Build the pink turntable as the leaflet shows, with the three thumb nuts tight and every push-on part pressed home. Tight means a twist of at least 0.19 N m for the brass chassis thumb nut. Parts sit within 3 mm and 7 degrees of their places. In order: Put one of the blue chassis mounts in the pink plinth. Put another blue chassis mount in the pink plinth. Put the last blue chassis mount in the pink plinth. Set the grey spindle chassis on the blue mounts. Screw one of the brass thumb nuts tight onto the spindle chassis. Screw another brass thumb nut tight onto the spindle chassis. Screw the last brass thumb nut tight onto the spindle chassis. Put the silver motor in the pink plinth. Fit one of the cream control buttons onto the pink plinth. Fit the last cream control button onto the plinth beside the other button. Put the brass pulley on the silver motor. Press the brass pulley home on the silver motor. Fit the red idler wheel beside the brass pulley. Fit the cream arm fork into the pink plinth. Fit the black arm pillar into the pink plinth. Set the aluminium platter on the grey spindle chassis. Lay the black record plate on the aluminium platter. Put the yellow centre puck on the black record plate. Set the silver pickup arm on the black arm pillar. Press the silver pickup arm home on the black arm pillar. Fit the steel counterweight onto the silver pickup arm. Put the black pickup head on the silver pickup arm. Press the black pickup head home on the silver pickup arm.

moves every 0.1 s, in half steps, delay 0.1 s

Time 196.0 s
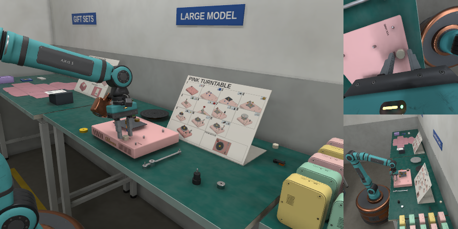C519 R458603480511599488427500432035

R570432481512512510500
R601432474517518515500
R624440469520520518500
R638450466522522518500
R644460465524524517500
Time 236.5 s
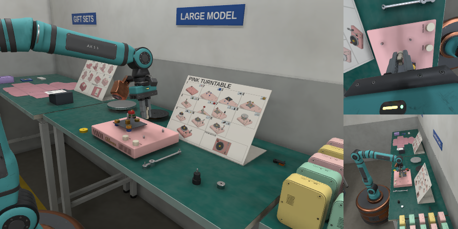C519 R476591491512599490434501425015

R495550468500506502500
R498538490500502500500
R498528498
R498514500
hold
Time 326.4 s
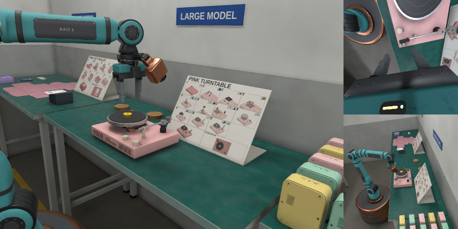C519 R464565473500600500570500571060

done
